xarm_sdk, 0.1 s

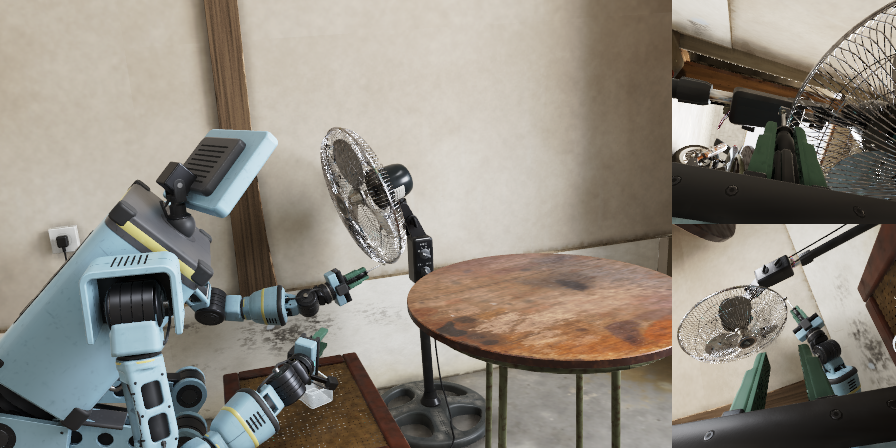R 547 -23 540, 57 82 9, -10 18 -98, 32. L 766 389 554, 95 15 29, -29 4 96, 17. Camera 333 -1392 1176, 19 95 -24, 97 -21 -8
right.set_servo_cartesian([546.6, -22.9, 540.3, -84.9, 10.8, -33.9])
right.set_gripper_position(249)
left.set_servo_cartesian([766.2, 389.1, 554.4, 73.3, 4.5, 97.4])
left.set_gripper_position(135)

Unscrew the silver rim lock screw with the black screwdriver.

right.set_servo_cartesian([546.4, -22.9, 540.6, -84.8, 10.8, -33.9])
left.set_servo_cartesian([766.2, 389.0, 556.5, 72.2, -23.0, 105.8])
left.set_gripper_position(3)
